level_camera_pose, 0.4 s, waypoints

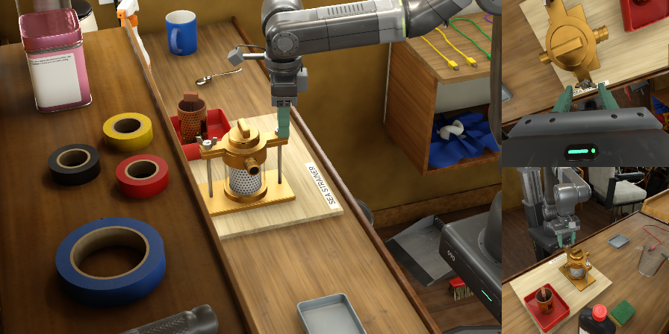R 38 888 1346, 0 100 0, -1 0 100, 48. Base. Camera 1959, -2 59 80, 100 3 0
R510722586500600500499500600048 B500500500

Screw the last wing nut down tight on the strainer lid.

R508724587500600500494500600048
